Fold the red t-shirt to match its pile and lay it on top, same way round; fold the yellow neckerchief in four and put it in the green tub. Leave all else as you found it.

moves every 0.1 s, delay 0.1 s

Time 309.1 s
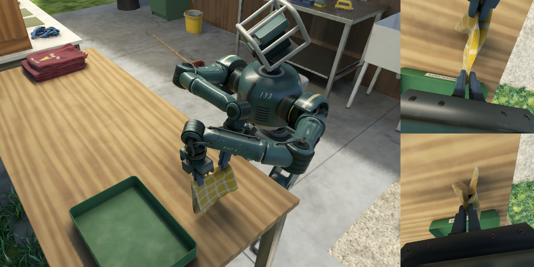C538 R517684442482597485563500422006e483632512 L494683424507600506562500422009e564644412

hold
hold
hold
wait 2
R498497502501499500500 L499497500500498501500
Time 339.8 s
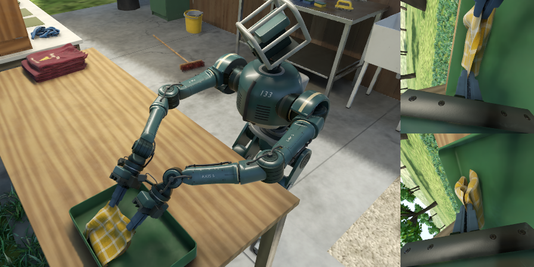C538 R424707417458564436551575541002e465663526 L440706397436566461552575542003e550661420

R510507509507500491500 L510507508507500491500
R509508508508500491500 L509508508508500491500
R508508507508500491500 L508508507508500491500
R508509506507500491500 L508509507507500491500
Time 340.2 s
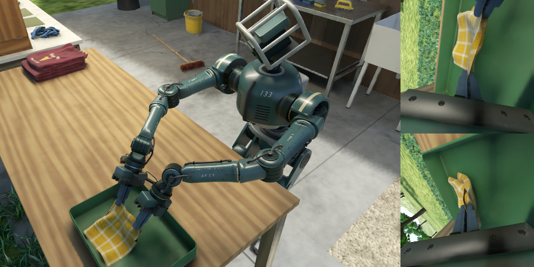C538 R428710421467575443560563549002e465662525 L444709400446578468561562549003e549661421

R507510506507500491500 L508509506507500491500
R507510506508500491500 L507509506507500491500
R507510506508501491500 L507510506508500491500
R507511506507501491500 L507512506508499491500
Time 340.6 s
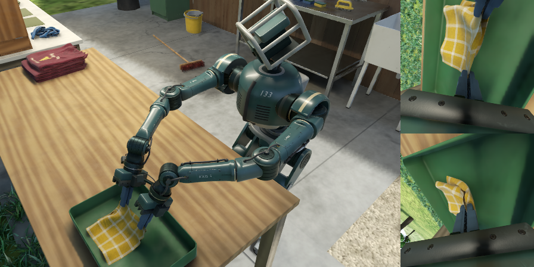C538 R431714423478585452568549554002e468663521 L447713403457587477568549554003e546662424

R506513506507500491500 L507513506507499491500
R506513505507500492500 L506513505506500492500
R506512504506500493500 L506512504506500493500
R505510503505500495500 L505509503504500495500
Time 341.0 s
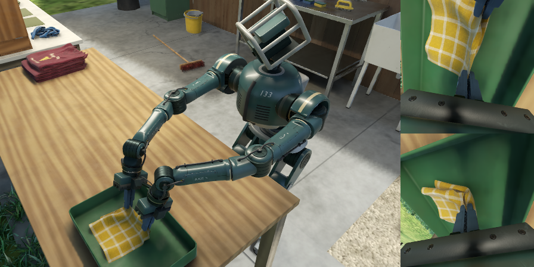C538 R433719425489591460573535558002e474664515 L450719405468594486573534559003e541663429

R503508503503500497500 L503507503503500497500
R501504502502500498500 L501504501501500498500
hold
R500500500 L500500500
